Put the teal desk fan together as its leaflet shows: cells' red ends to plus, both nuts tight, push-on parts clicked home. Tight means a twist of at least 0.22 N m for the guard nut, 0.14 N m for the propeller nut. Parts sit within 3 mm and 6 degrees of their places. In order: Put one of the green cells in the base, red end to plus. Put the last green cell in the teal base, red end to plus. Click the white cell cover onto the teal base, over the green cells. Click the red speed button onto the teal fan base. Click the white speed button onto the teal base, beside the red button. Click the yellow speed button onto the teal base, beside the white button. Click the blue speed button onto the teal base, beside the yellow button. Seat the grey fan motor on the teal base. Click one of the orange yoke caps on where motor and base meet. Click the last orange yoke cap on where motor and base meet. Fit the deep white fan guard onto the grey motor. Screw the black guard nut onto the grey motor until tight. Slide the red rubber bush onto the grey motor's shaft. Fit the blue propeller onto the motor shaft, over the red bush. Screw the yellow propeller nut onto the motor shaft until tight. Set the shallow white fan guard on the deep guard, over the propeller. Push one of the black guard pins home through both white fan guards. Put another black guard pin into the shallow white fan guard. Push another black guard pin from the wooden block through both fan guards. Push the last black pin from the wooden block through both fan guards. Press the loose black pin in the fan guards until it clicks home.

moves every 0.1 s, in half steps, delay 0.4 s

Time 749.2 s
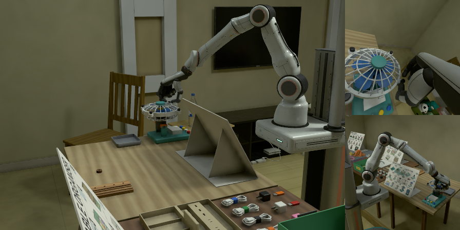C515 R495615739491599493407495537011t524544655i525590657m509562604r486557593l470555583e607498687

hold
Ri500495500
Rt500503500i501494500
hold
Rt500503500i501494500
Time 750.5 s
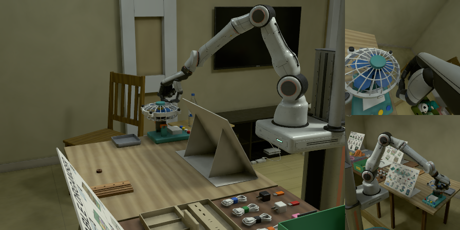C515 R495615739491599493407495537000t525549654i526581656m509562602r486557591l470556581e607498687

Rm500500496r500501496l500501497
Rm500500496r499501496l500501497
Rm500501496r499501497l500501497
hold
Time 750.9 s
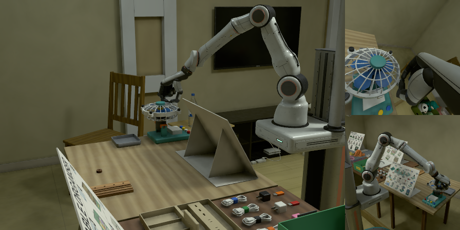C515 R495615739491599493407495537000t524550654i526580657m509562596r486557585l470557577e607498687

R502498498m500502498r500502498l500501498
R502498496
hold
R500498496m500500499r499502499
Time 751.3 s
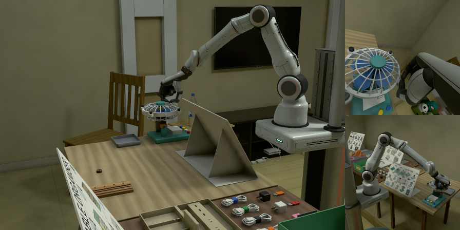C515 R495615739491599493407495537000t524550655i526580657m509562591r486558581l469559573e607498687

hold
hold
hold
Rt502511495i502490495m500500502r500500501l501499502
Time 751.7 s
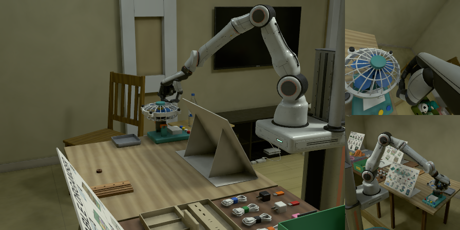C515 R495615739491599493407495537001t524550655i526580657m509564590r486560580l469560572e607498687

R502500498t503518491i504483490r500499502
R502502498t503521489i504480488m500500501r500500501
R502504498t504522489i502480488r500501499l500500499
Rt505522489i498480488m500500499
R502506498
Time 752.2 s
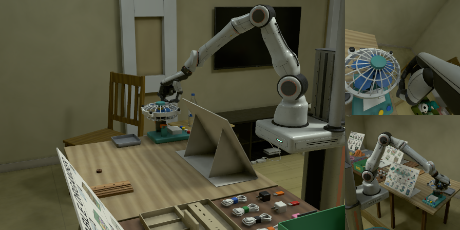C515 R495615739491599493407495537000t524550654i526580657m509564590r485561580l469559573e607498687

Rr500500499
R502506498
hold
hold
